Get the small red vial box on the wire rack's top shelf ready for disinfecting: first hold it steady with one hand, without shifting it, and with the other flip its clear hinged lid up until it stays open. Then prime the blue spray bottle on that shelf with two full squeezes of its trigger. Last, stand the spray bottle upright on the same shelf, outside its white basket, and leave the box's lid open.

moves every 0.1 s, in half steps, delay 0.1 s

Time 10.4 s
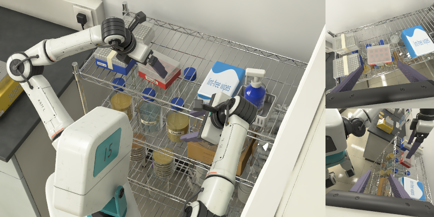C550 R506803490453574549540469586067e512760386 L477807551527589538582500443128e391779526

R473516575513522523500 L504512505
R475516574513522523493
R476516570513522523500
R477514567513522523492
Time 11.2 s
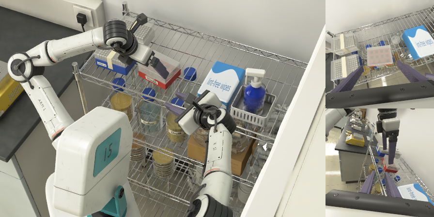C550 R496810519453546575574475562036e516768394 L478809552527588538582500443128e391780527

R488514546513522523500
R489514543513522523492
R490516536513522523500
R493516531513522523493
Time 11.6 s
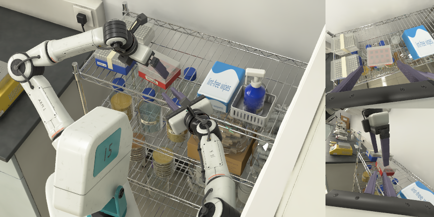C550 R493814529460530587587484546021e522776396 L478809552527588538582500442128e391780527

R495514526513522523500
R500516522511520522496
R505520519509516518500
R507524519508512514500
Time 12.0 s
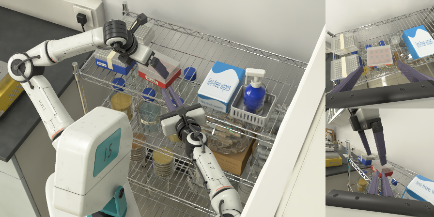C550 R493818535472516595596497529010e532798399 L478809552527588538582500442128e391780527

R506522521505508509500
R502516523
R499508515
hold
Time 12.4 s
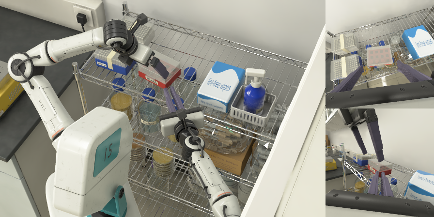C550 R493822539475512596597500526010e532806402 L478809552527588538582500442128e391780527

L500500500
hold
hold
R496510506500502500500 L504516505500502500500
R494520513 L511532511500504500497
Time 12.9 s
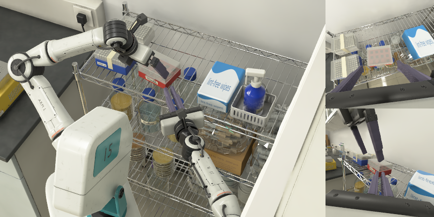C550 R493822539475512596597500525010e532807403 L478810552527588538582500442128e391781527

R493522516500502500500 L515540516500504500500
R495516515 L515542516500502500496
R494510513 L511536513
R496508512 L509526512
